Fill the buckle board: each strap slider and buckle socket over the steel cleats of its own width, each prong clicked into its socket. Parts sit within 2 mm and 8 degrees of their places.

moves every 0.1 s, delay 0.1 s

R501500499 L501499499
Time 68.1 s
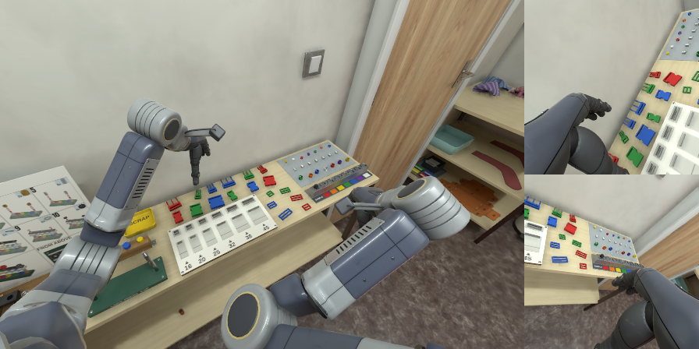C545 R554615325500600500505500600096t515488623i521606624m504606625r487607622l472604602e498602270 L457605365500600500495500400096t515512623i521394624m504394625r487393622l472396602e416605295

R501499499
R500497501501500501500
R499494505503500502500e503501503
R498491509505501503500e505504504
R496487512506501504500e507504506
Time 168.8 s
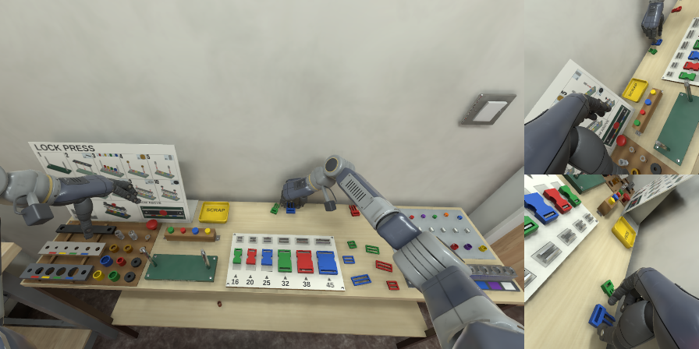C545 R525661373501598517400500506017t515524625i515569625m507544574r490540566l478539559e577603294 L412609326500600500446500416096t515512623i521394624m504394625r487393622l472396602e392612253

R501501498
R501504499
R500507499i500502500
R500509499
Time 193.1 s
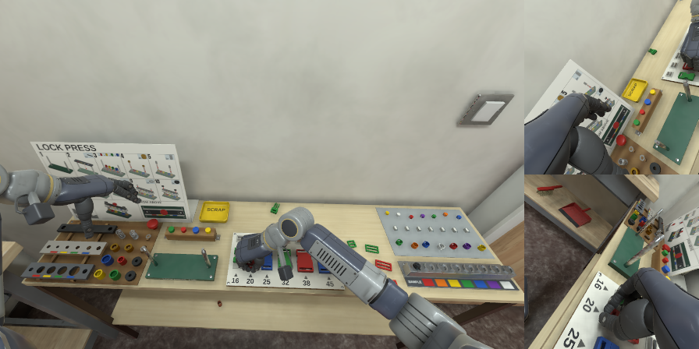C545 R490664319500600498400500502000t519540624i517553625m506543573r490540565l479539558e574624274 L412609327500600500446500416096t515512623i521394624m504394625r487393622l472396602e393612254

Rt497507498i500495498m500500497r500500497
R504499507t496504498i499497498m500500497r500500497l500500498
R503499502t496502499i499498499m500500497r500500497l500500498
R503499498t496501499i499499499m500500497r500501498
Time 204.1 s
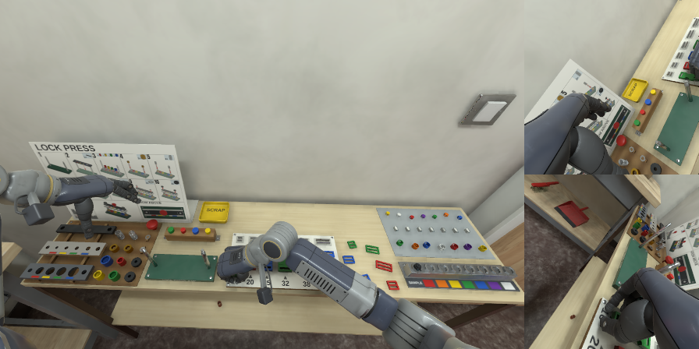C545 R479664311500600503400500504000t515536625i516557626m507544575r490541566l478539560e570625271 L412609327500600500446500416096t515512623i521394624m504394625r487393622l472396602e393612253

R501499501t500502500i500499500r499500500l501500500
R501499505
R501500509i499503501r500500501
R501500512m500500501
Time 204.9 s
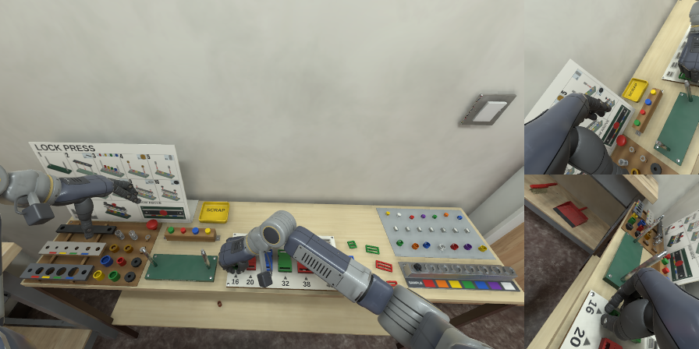C545 R480664317500600500400500504000t516538625i516556626m507544575r490540566l479539560e569623276 L412609327500600500446500416096t515512623i521394624m504394625r487393622l472396602e393612253

R503499513t497500500
R504499514t495500500
R504499514i499500499
Rt493500499
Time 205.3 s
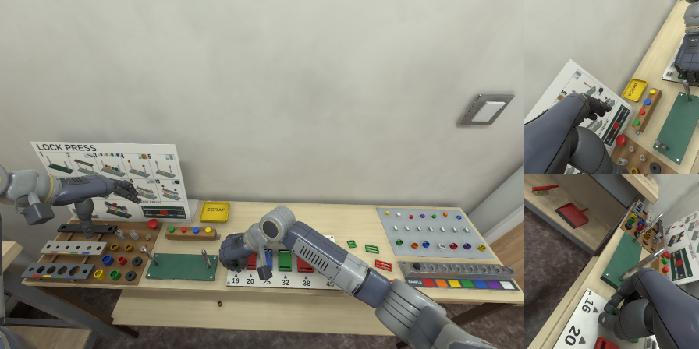C545 R479664320500600498400500503000t519538625i517555626m507544575r490540566l479539560e568622280 L412609327500600500446500416096t515512623i521394624m504394625r487393622l472396602e393612254

Rt492500499
R503499508
R503499504t493501499i498501500
R502499500t497506498i500496499m500500498r500500499l500500499
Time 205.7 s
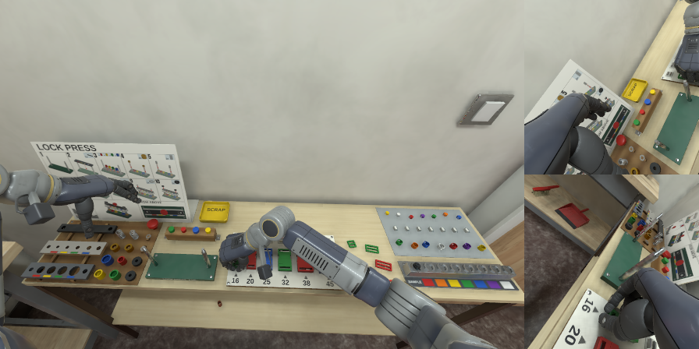C545 R479664320500600499400500503000t518538624i517555625m507544575r490540566l479539560e568622280 L412609327500600500446500416096t515512623i521394624m504394625r487393622l472396602e393612254

R502499496t498511496i501491497m500500497r500500497l500500497e504501497
R501498492t499514495i502488495m500500497
R501497489500500500500m500500497r500500497l501500497
R501498490t500510496m500500497r500500497l501501497
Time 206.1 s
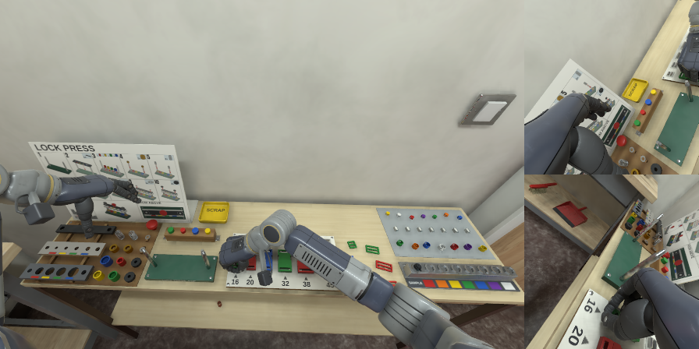C545 R480664317500600500400500504000t516542623i517552624m507544572r490540564l479539557e570623276 L412609327500600500446500416096t515512623i521394624m504394625r487393622l472396602e393612253

Rt499496501i499504501m500500503r500500503l500500503
Rt499501500i500499500m500500503r500500503l500500503
Rt500506498i501494498m499500500r500501500l500500501
R500498500t501511496i502489496m500500497r500500497l500500497
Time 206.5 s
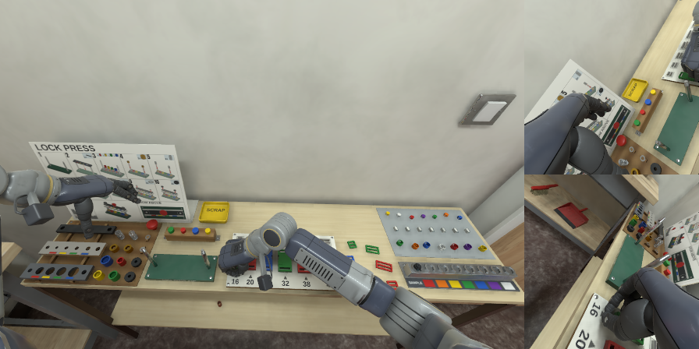C545 R480663315500600500400500504000t516541623i516554625m507543573r490540565l479539558e570623275 L412609327500600500446500416096t515512623i521394624m504394625r487393622l472396602e393612253

R500494499m500500497r500500497
R501488498t499496501i499503501m500500502r500500502l500500502
R502484499t499495501m500499503r500499503
R501484499r500500502
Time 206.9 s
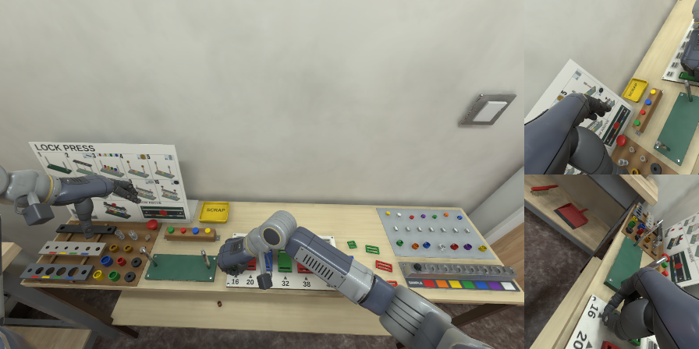C545 R479661315500600500400500504000t516542623i517553624m506544570r490540562l479539556e570623276 L412609327500600500446500416096t515512623i521394624m504394625r487393622l472396602e393612253

R501490499i500502501m500500502r500500502
R501496499l500500501
hold
hold
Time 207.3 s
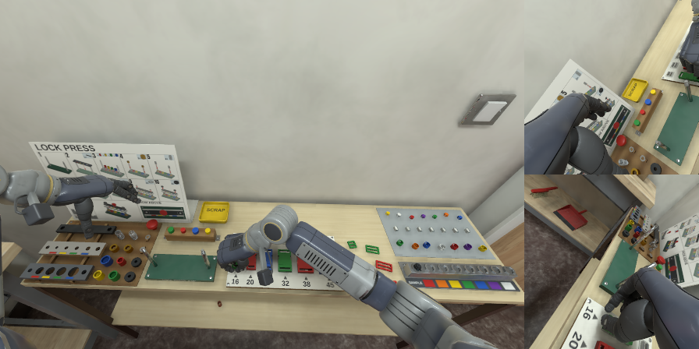C545 R480657315500600500400500504000t515538624i516557626m506543574r491540566l479539559e570622278 L412609327500600500446500416096t515512623i521394624m504394625r487393622l472396602e393612253

R501496494t500500501i500499500
R500492490
R500491488t500501500
R501492488
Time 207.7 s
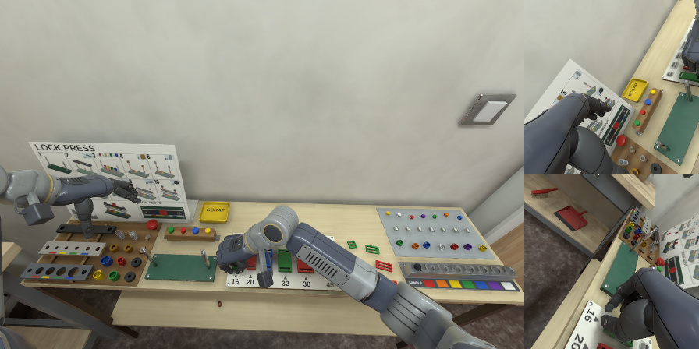C545 R479655313500600500400500504000t515537625i516556626m506543574r490540566l478539560e570622277 L412609327500600500446500416096t515512623i521394624m504394625r487393622l472396602e393612253

R501495493
R501498497
hold
hold
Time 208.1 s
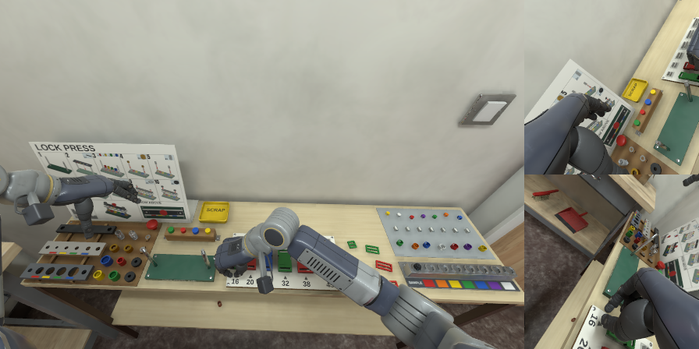C545 R479653310500600500400500504000t515538624i516556626m506543574r490540566l478539560e571622276 L412609327500600500446500416096t515512623i521394624m504394625r487393622l472396602e393612253

hold
Rt500495501i499506501
Rt499481503i498522502
Rt500466502i499538500
Rt501462499i499538497
Rt501471497i500524497
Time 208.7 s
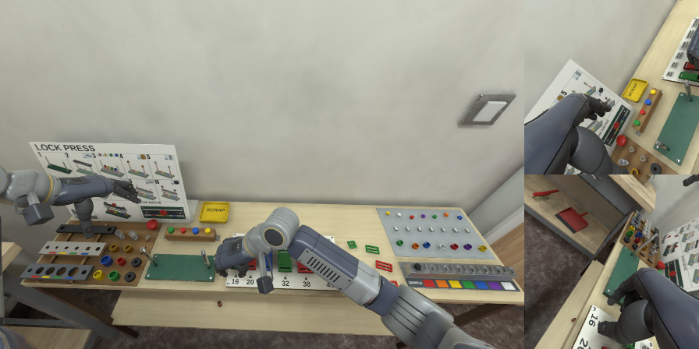C545 R479653310500600500400500504035t514514627i515585628m506543574r490540566l478539560e571622276 L412609327500600500446500416096t515512623i521394624m504394625r487393622l472396602e393612253

Rt501482496i501513497
Rt500490497i501507498
Rt500494499
Rt500503501i500496501
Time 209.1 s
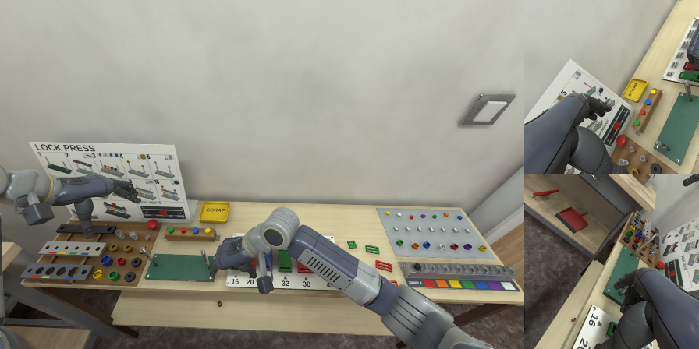C545 R479653310500600500400500504068t516491623i515604624m506543574r490540566l478539560e571622276 L412609327500600500446500416096t515512623i521394624m504394625r487393622l472396602e393612253

R505499500500502500500t500515501i500484500
R511499500500505500500t500516498i500482496
R519500501500508500500t500513495i500486491
R526500502500512500500t500510489i501487484
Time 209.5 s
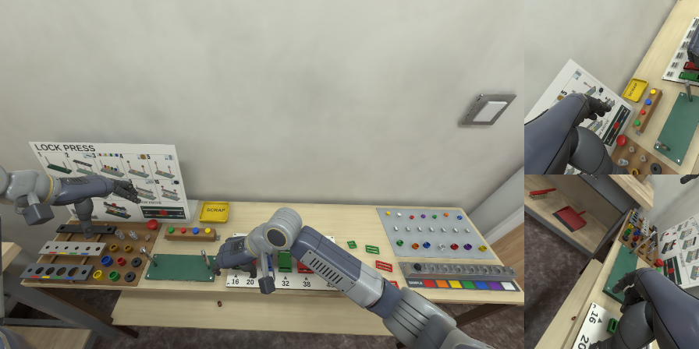C545 R482653310500600500400500508050t515502624i515590624m506543574r490540566l478539560e572623274 L412609327500600500446500416096t515512623i521394624m504394625r487393622l472396602e393612253

R534499503500516500500t500511485i501489488
R541499503500519500500t501512488i501490493
R544500504500520500500t501511493i500498498e502514454
R544500504500520499500t500505498i500499499e494512455
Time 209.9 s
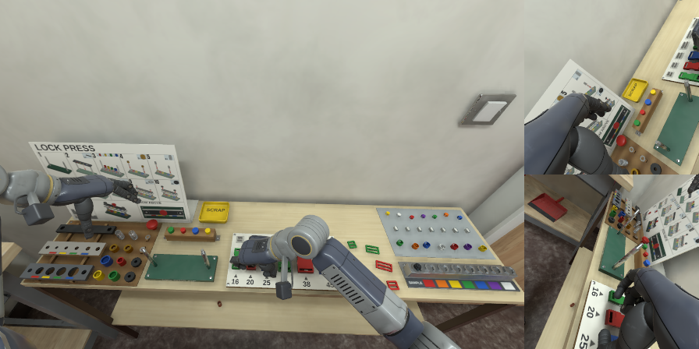C545 R496652312499600500405499531028t516516609i516575608m506543574r490540566l478539560e575629258 L412609327500600500446500416096t515512623i521394624m504394625r487393622l472396602e392612253

R543500504500520499500t500500499i501495499m500500499r500500499l500500499e485511456
R543501503500520499500t500501499i500497500m500501500r499500500l501500500e472511458
R540500503500518499500t500502499m500500501e475507467
R534499503500516499500i500498499m500500499e502499482
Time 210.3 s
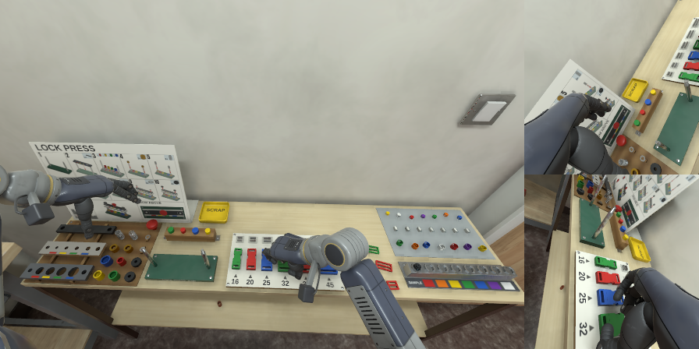C545 R517652314499600500421499561021t516521606i517570607m506544574r490540566l479539559e565635235 L412609327500600500446500416096t515512623i521394624m504394625r487393622l472396602e392612253

R533500502500515499500t500501500i500500501m500499500e522494489
R538502502500517500500t500501500i500498500m500500499e530492488
R542501503500519500500i500501500m500500501e538487488
R544500503500520500500i500501500e543481490
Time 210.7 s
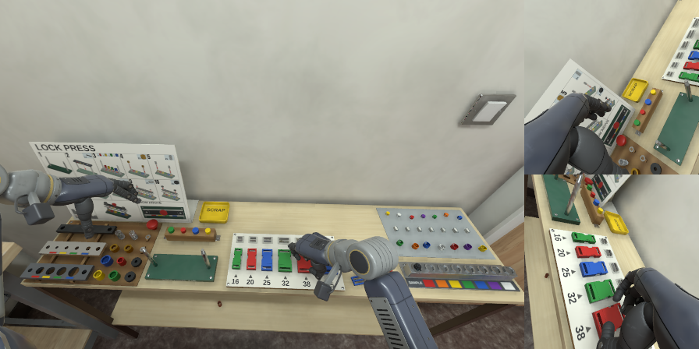C545 R530652316500600500436500577018t516523606i517570608m506543574r490540566l479539560e573633231 L412609327500600500446500416096t515512623i521394624m504394625r487393622l472396602e392612253

R544499504500521500500e542478490
R544500504500521500500e537477491
R544500504500521500500e534477492
R544501504500521500500e531476493
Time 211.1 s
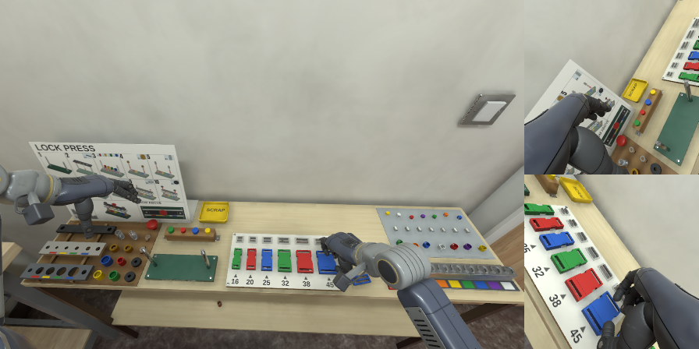C545 R549653318500600500464500593018t516524606i517570608m506543574r490540566l479539560e591624226 L412609327500600500446500416096t515512623i521394624m504394625r487393622l472396602e392612253

R544502504500520500500e523479493
R543506504500520500500e516483493
R542509504500520500500e513486494
R541513504500520500500e510489495
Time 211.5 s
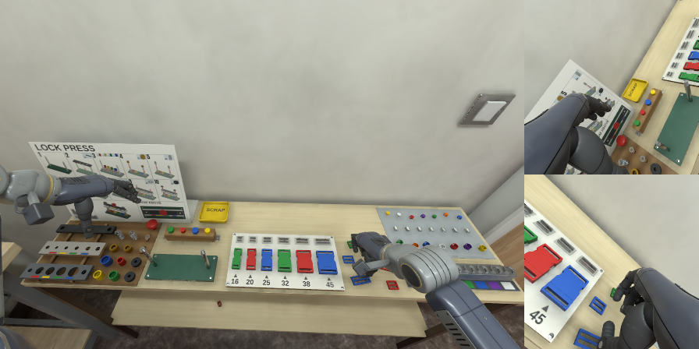C545 R569654320500600500494500600018t516524606i517571608m506543574r490540566l479539560e602614223 L412609327500600500446500416096t515512623i521394624m504394625r487393622l472396602e392612253

R540517504500519499500e509490498
R534518503500516499500e504495499
R526517502501512500500e497503498
R516514501501508500500e496504499
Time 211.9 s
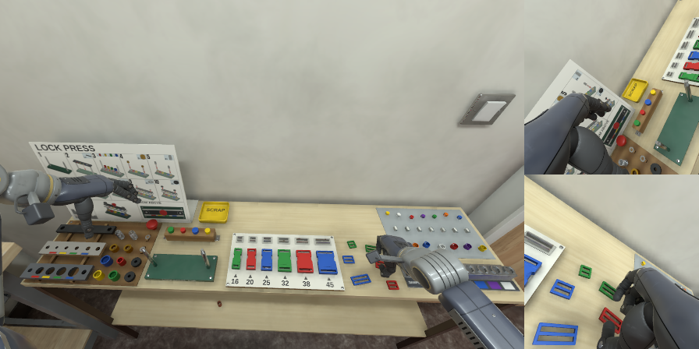C545 R586661322500600500522500598018t516524606i517571608m506543575r490540566l479539560e606610221 L412609327500600500446500416096t515512623i521394624m504394625r487393622l472396602e392612253

R509511500500505500500e500501502
R504506500e501499502
Re500500501
R500500499500500499500
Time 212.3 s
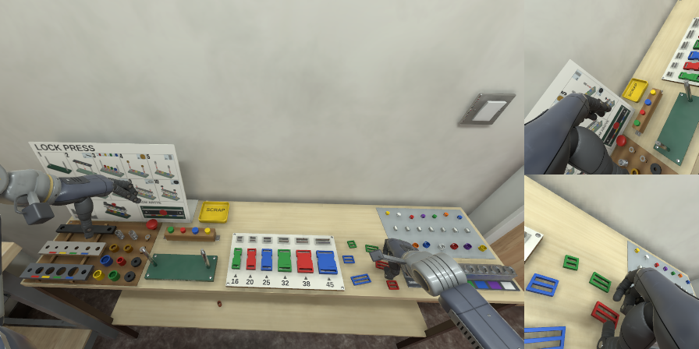C545 R591666322499600500531500595018t516524606i517571608m506543575r490540566l479539560e605611221 L412609327500600500446500416096t515512623i521394624m504394625r487393622l472396602e392612253

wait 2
R500499499
hold
R500499499
R500498499
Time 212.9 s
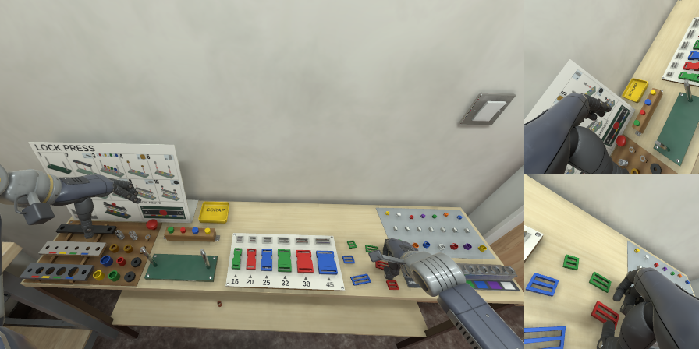C545 R591666322500600500531500595018t516524606i517571608m506543575r490540566l479539560e605611221 L412609327500600500446500416096t515512623i521394624m504394625r487393622l472396602e392612253

hold
hold
hold
R500505500e502498502
R500509500e504497503
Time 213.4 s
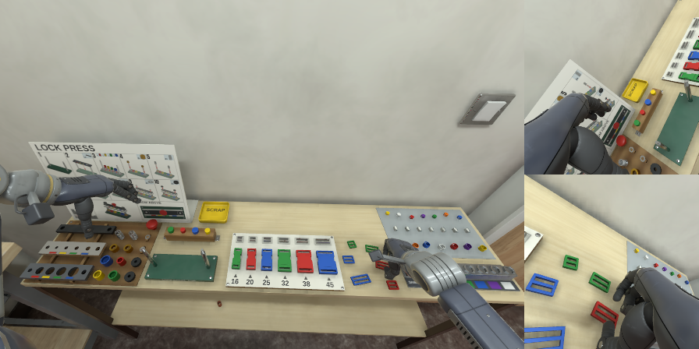C545 R591666322500600500531500595018t516524606i517571608m506543575r490540566l479539560e605611221 L412609327500600500446500416096t515512623i521394624m504394625r487393622l472396602e392612253

R500510499e504496503
R500509499e504496503
R501507499e502498502
R500505499e500501501
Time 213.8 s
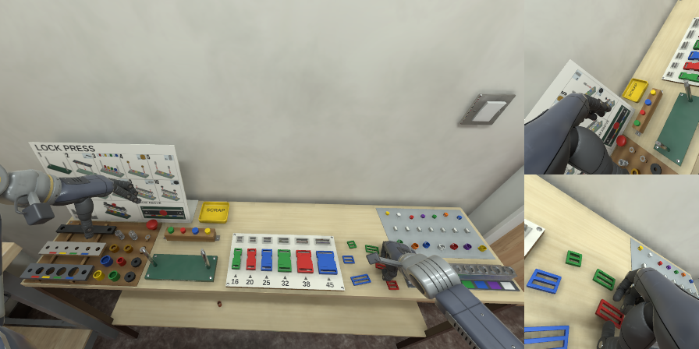C545 R591670322500600500531500595018t516524606i517571608m506543575r490540566l479539560e607610222 L412609327500600500446500416096t515512623i521394624m504394625r487393622l472396602e392612253

Re499501500
hold
Rt501499501
hold
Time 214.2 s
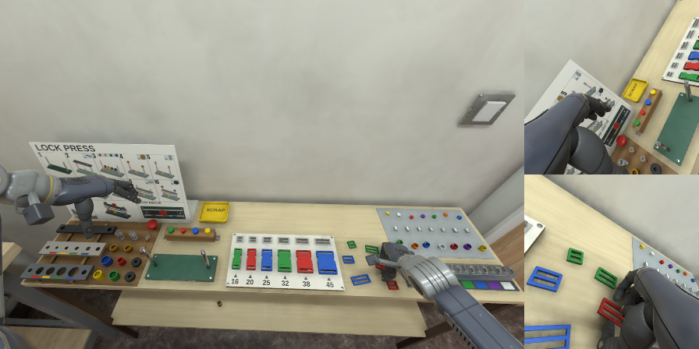C545 R591671322500600500531500595018t516524606i517570608m506543575r490540566l479539560e607610222 L412609327500600500446500416096t515512623i521394624m504394625r487393622l472396602e392612253

Rt501504500i500496500
Rt500505500i500495500
Rt500505500
Ri500495500
Ri500495500
